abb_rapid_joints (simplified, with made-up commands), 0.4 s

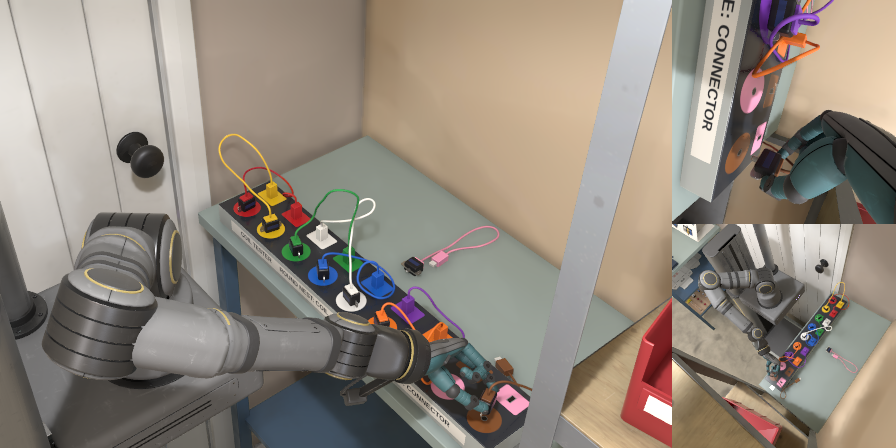R joints 130 59 71 136 -5 -20 -130, 353 -333 943, 33 -75 -57, 92 39 1, 12, tips 13 21 104, 13 55 105, 5 37 57. Torso joints 583. Base. Camera -251 -778 1838, 48 59 -65, 78 -62 1
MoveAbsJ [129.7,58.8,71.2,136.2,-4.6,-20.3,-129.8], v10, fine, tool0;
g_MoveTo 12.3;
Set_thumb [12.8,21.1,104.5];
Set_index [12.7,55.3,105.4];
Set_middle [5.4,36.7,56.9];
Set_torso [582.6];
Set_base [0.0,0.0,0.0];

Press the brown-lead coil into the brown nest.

MoveAbsJ [129.4,61.3,70.0,136.0,-6.5,-21.2,-130.2], v30, fine, tool0;
g_MoveTo 0.0;
Set_thumb [13.2,26.0,103.5];
Set_index [13.2,51.0,104.4];
Set_middle [5.3,36.7,56.8];
Set_base [0.0,-0.2,0.0];
